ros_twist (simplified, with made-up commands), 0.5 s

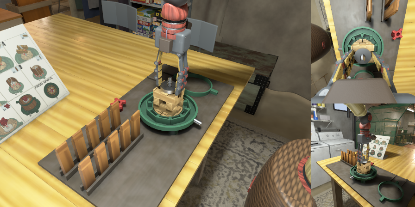R 541 57 159, 0 0 -100, 99 14 0, 63. Camera 196 548 558, 49 -60 -63, -76 -64 2

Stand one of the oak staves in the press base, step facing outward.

twist: {linear: {x: 0.001, y: -0.001, z: 0.023}, angular: {x: -0.01, y: 0.01, z: 0.00}}
gripper: {position: 0.027}
